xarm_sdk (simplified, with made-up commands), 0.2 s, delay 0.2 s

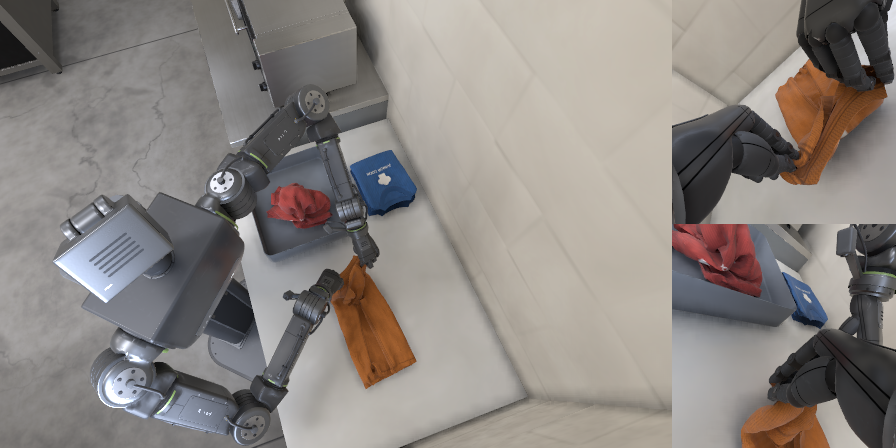R 305 178 102, 1 5 -100, 2 100 5, 1, tips 13 31 106, 19 43 106, 4 46 106, -11 39 103, -23 40 91. L 376 284 103, 6 -6 -100, -76 65 -8, 0, tips 10 -37 105, 19 -44 106, 3 -47 105, -11 -38 102, -23 -40 91. Base. Camera 488 -47 1208, -20 34 -92, 92 40 -5
right.set_servo_cartesian([304.9, 177.6, 102.4, 177.0, 0.3, 178.9])
right.set_gripper_position(11)
right.move_thumb(12.6, 30.7, 105.8)
right.move_index(18.7, 43.0, 105.8)
right.move_middle(4.1, 45.7, 106.1)
right.move_ring(-11.1, 38.9, 102.7)
right.move_little(-23.2, 39.9, 91.3)
left.set_servo_cartesian([376.0, 284.1, 103.1, -175.1, -0.1, -130.5])
left.set_gripper_position(0)
left.move_thumb(10.4, -37.1, 104.8)
left.move_index(19.4, -43.5, 105.9)
left.move_middle(3.4, -47.0, 104.9)
left.move_ring(-10.5, -38.5, 101.8)
left.move_little(-23.2, -40.3, 91.1)
base.move(0.0, 0.0, 0.0)

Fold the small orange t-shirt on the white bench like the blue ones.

right.set_servo_cartesian([343.5, 142.7, 130.6, 176.9, -1.0, 177.3])
right.set_gripper_position(0)
right.move_thumb(15.4, 57.8, 93.9)
right.move_index(16.4, 28.0, 98.8)
right.move_middle(4.2, 38.3, 102.2)
right.move_ring(-10.9, 38.8, 102.3)
right.move_little(-23.2, 40.2, 91.3)
left.set_servo_cartesian([413.1, 254.3, 131.0, -177.8, 0.1, -127.5])
left.move_thumb(15.5, -60.5, 93.2)
left.move_index(16.1, -28.1, 99.3)
left.move_middle(3.8, -41.4, 102.4)
left.move_ring(-10.5, -38.8, 102.1)
